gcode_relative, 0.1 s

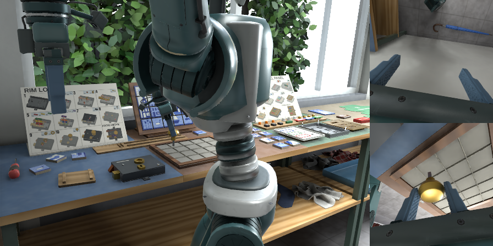R 248 -385 117, -29 -13 -95, 40 -92 0, 46. L 252 299 359, -1 -1 -100, -64 76 0, 110. Base. Camera -84 737 452, 24 -94 -25, -97 -25 2

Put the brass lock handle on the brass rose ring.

T1 G91 G1 X16.8 Y20.2 Z0.5 A-0.1 B0.0 C3.8 S35.9
